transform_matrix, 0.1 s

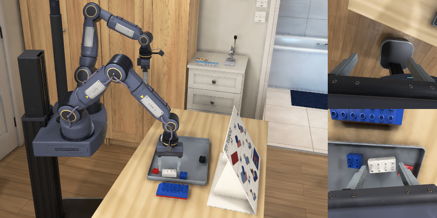R 492 -340 862, 0 0 -100, -100 2 0, 70. L 375 234 1069, 0 0 -100, 0 -100 0, 110. Camera 413 -1752 1798, 3 91 -42, 100 -2 2
right matrix: -0.019 -1.000 -0.002 0.492 -1.000 0.019 -0.003 -0.340 0.003 0.002 -1.000 0.862; gripper: 0.070
left matrix: 1.000 0.000 -0.002 0.375 0.000 -1.000 0.001 0.234 -0.002 -0.001 -1.000 1.069; gripper: 0.110

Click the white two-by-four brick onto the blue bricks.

right matrix: -0.019 -1.000 -0.002 0.492 -1.000 0.019 -0.003 -0.340 0.003 0.002 -1.000 0.850
